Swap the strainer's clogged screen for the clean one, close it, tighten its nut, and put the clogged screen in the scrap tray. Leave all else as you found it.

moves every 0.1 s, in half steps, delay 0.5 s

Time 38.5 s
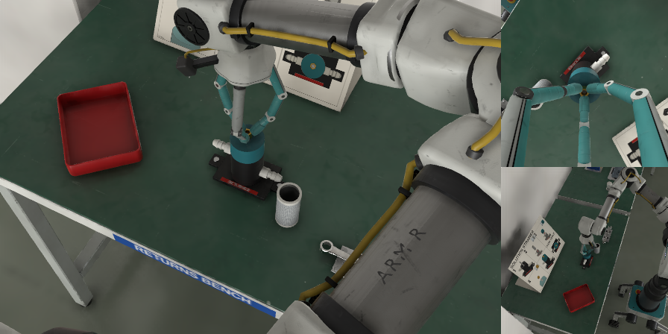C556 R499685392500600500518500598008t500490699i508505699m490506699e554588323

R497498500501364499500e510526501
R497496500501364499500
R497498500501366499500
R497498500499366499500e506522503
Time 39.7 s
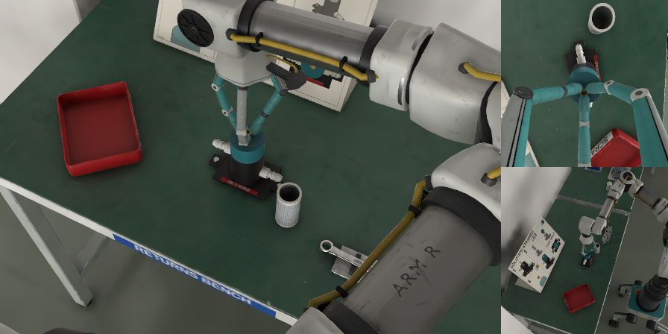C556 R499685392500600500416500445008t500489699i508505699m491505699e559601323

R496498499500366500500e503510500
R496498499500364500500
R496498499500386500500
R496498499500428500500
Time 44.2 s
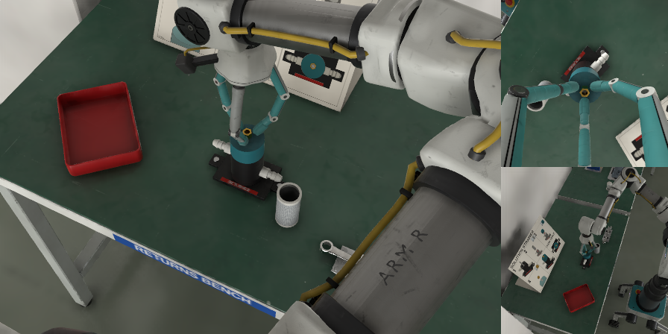C556 R499685392500600500528500596014t500486699i512507699m489507699e554588323

Rt500505498i491495496m511494496
Rt500506497i490494496m512494496
hold
R496498499500478500500e501500499
R497498500500438500500t500506498i490494496
R497498500500400500500t500507498m511494496
R497498500500376500500e514528500
R497498500500368500500
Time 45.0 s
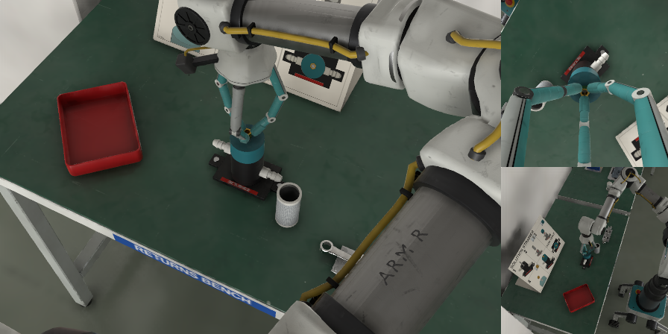C556 R499685392500600500528500596009t500489699i509506699m490505699e554588323

R497498500500366500500t500508497i489493496m513495495
R496498499500366500500t500510496i487493495m515494494e513526498
R497498500500366500500
R496498499501364499500i487493495
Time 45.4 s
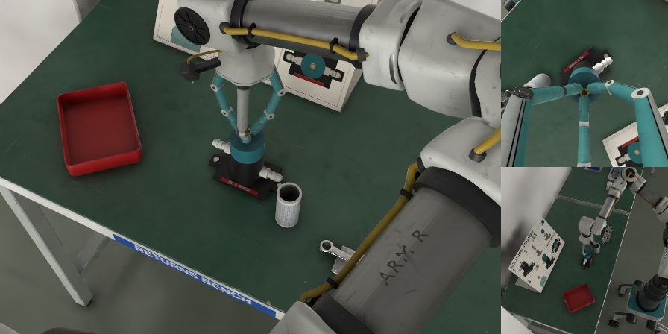C556 R499685392500600500502500600009t500489699i509505699m490505699e555589323

R496498499501364499500t500509497e510524501
R497498500500364500500
R497498500499366499500e508522500
R497498500499366499500
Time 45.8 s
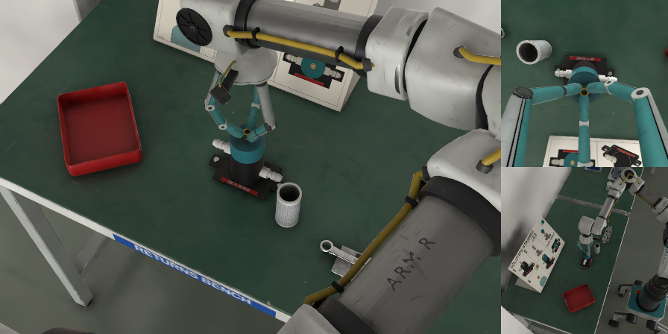C556 R499685392500600500433500575008t500489699i509505699m491505699e557594323

R496498499500366500500e507516498
R497498500500364500500
R497498500500364500500
R497498500501364499500e507518498
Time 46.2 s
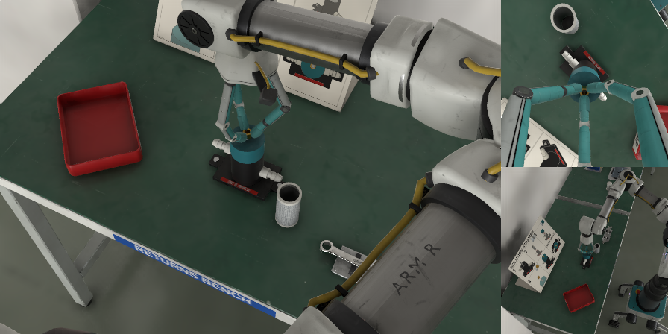C556 R499685392500600500400500508008t500489699i509505699m491505699e558597323

R496498499501366499500
R496498499501366499500
R497498500500366500500
R497498500499366499500e504520501
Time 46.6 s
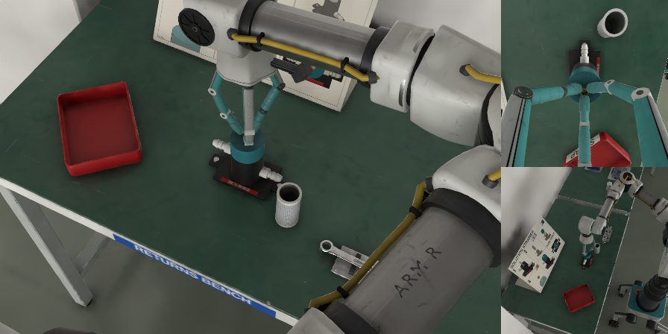C556 R499685392499600500422499437008t500489699i509505699m491505699e559600323

R497498500499364499500
R497498500500388500500e503512500
R497498500500428500500
hold
